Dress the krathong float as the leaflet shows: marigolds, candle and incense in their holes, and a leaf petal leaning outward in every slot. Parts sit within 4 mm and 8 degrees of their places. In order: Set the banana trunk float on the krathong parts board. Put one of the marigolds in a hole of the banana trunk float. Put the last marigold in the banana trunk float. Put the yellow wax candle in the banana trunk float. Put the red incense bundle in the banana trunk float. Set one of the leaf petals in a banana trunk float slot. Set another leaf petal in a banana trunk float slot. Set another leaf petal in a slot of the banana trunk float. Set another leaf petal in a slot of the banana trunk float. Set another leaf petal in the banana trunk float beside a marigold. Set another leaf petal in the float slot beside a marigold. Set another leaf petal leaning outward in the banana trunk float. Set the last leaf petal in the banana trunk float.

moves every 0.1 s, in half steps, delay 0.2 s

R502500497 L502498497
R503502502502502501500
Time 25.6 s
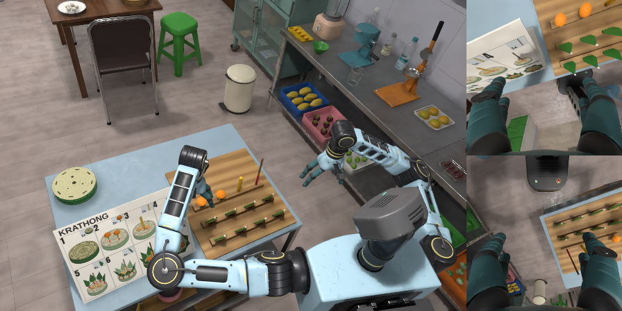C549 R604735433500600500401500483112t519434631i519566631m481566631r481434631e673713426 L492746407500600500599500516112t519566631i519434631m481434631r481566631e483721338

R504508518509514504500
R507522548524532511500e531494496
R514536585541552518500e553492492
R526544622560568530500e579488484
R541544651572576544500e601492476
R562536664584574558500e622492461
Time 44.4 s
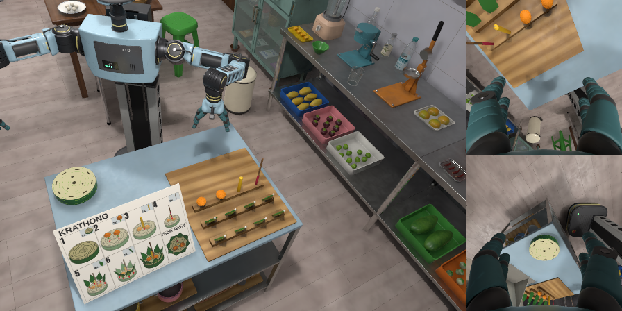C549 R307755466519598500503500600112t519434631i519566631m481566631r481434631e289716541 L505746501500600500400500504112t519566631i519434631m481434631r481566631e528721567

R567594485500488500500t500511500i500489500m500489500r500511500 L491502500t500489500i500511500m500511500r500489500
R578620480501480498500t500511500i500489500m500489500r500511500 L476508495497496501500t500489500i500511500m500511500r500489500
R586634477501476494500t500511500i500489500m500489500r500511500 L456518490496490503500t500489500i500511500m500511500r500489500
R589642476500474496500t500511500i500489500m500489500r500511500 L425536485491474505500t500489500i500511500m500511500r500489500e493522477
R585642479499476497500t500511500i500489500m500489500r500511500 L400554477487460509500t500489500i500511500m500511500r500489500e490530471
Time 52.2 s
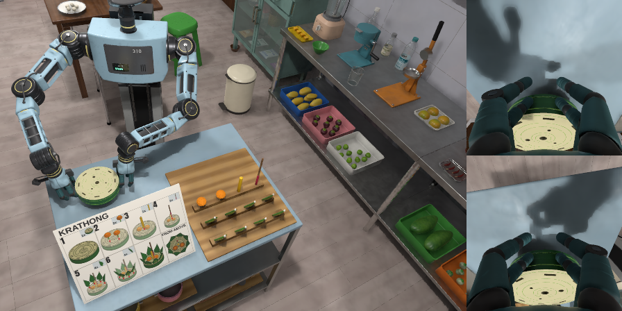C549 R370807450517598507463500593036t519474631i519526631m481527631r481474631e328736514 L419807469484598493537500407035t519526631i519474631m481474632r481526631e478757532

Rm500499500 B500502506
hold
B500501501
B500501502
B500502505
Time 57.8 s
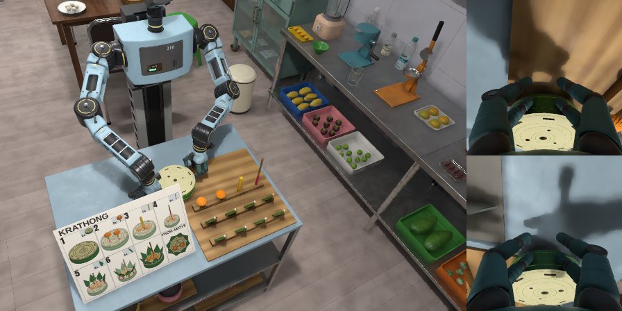C549 R452807451513598513430500571036t519474631i519526631m481526631r481474631e388736494 L490807488488598488570500428035t519526631i519474631m481474631r481526631e520757568

R567496558501514497500r500504499 L562494521498514504500r500500499
R585494574501518497500 L585494530497520502500
R596494583501522497500m500497500 L598494536498522501500
R599494588501524497500r500504500 L602494538498524501500
R600494590501524497500 L602494538499524503500m500502499
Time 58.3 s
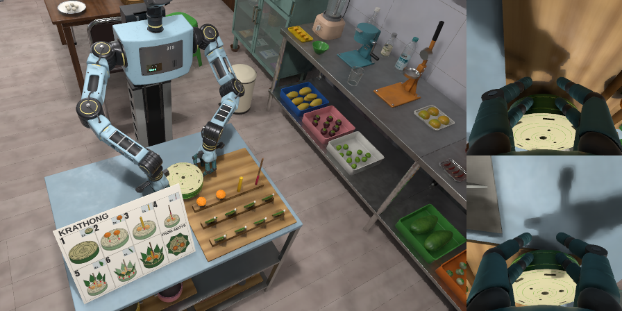C549 R463807460514598511438500578036t519474631i519526631m481526631r481474631e391737494 L504807493486598489562500422035t519526631i519474631m481474631r481526631e529757574

R602494589501524497500 L601494536499524503500
R602494589501524497500 L601494536499524503500r500499500
R602494589501524497500 L600494535498524501500
R603494590502524496500m500497499 L598494536498524501500m500501500
R603494590502524496500 L598494536498524501500
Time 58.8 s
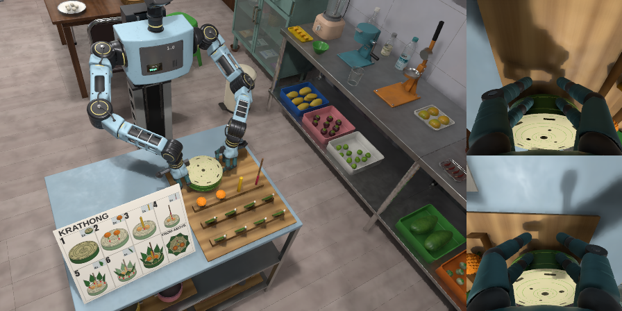C549 R481807476515599508452500588036t519474631i519526631m481526631r481474631e401738496 L527807501484598492548501412035t519526631i519474631m481475631r481527631e539755583

R603494590501524494500 L595496535498524501500
R603494587499524496500r500504499 L594496534498526501500m500501500r500498501
R602496586499524496500 L591498533498524501500m500501500
R598500584501522497500 L584500533498524501500m500500499
R580512570501518497500 L564514525498518501500m500500499r500498500
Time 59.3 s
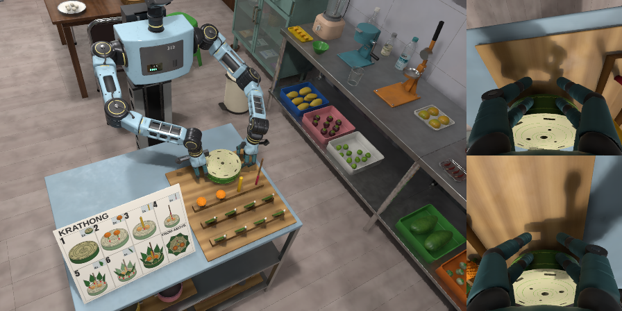C549 R500808492516598506468500595036t519474631i519526631m481527631r481474631e416739501 L550807509483598494532500405035t519526631i519474631m481475631r481527632e545750588

R559524552499514496500 L540526517498514501500m500500499
R535526532m500496500 L513530508m500500501
R521522517 L497524502
Rr500504498 L486512497
Lm500501500r500498499
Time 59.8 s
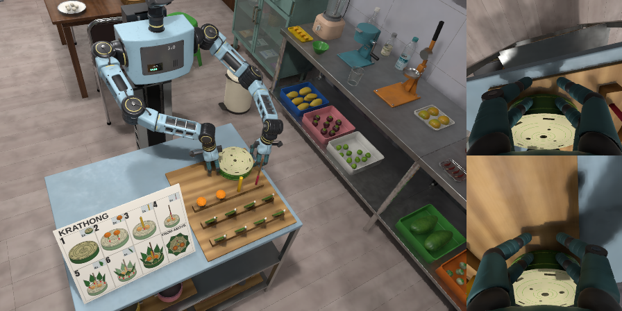C549 R510813501517599504476500597036t519474631i519526631m481527631r481474631e426742508 L561812514482598495524500403035t519526631i519474631m481474631r481526632e546749589

L483500497
Rm500496499
Rr500504499 L483498497
hold
R503496505m500496500 L490498499
R492496503 L501498502
R484488501 L507488503
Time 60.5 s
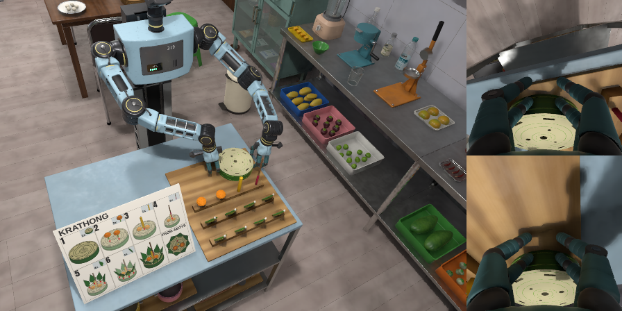C549 R510813501517598504476500597036t519474631i519526631m481526631r481474631e426742508 L561813514482598496524500403035t519526631i519474631m481474631r481526631e546750588

R481472500r500504500 L512470504r500499500
R479458497502502499500 L513446508r500499500
R478448495m500502500r500498501 L509426511r500501500e512484507
R464450485503504501500m500503500 L497416509500496500500e513486516
R438458471503510501500 L478420507497488499500
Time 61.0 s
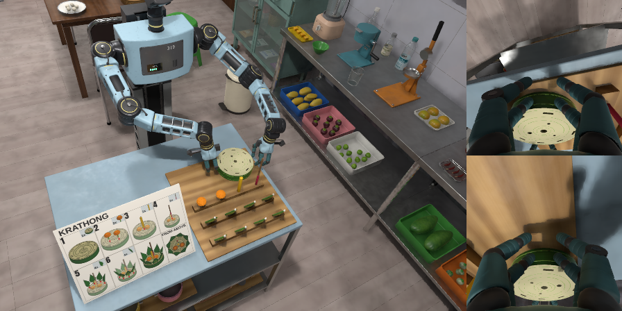C549 R507808501519598504477500597036t519474631i519526631m481523631r481477631e421740504 L564806514482598495523500403035t519526631i519474631m481474631r481525631e547747589

R407468454504516502500r500498500 L458436502499478498500
R378476435507524503500 L445462496502468499500
R358484423508530502500 L443478494504466499500
R349494417512534499500 L450482497503472501500
R349502413512540499500 L462480501503482501500
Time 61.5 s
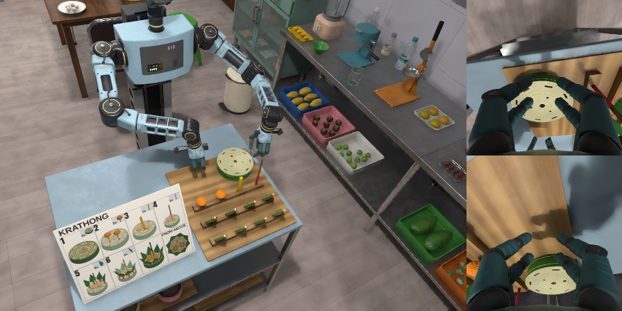C549 R489801491519598505489498599036t519474631i519526631m481526631r481474631e403737496 L557795514484598492538499408035t519526631i519474631m481474631r481526631e549747593

R349506413513544501500
R351508412511548505500 L489492502501496502500
R353508415507548507500 L497498502
R362508421506546508500
R375508431504540507500
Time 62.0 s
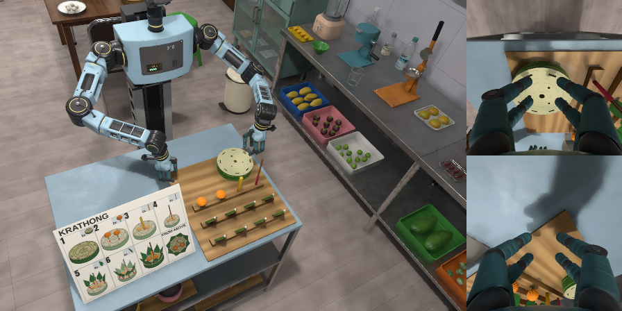C549 R459802472520598506520490597036t519474631i519526631m481526631r481474631e376736495 L552793514484598492546500411035t519526631i519474631m481474631r481526631e549748594

R397506446504530507500
R423502460503520505500
R450500475
R473498489
R489498498498502501500
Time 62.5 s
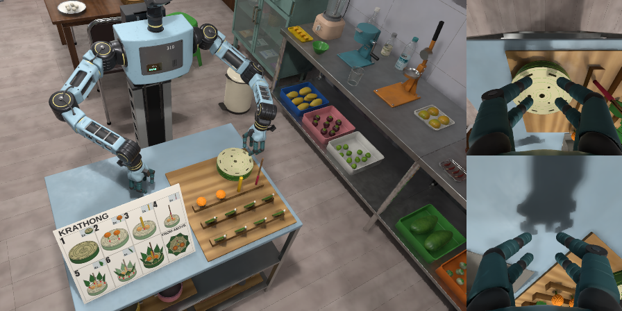C549 R438803461517598505540488591036t519474631i519526631m481526631r481474631e365735498 L552793514484598492546500411035t519526631i519474631m481474631r481526631e549748594

hold
hold
hold
Re505492497
R501490502e505484497 L498490501e499490496
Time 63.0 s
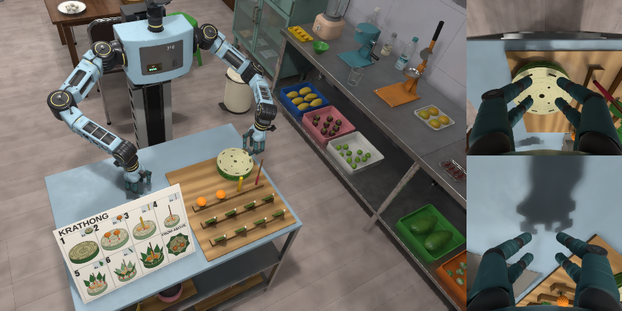C549 R437803460517598504541489590036t519474631i519526631m481526631r481474631e364734498 L552793514484598492546500411035t519526631i519474631m481474631r481526631e549748594

R501474502e505470497 L498474501e499474496
R498454501e503460498 L499454503e499458496
R498438501e502448499 L499438503e499446496
R498434501e502444499 L499434503e499442496
R499438503e503444498 L499438503e498444494
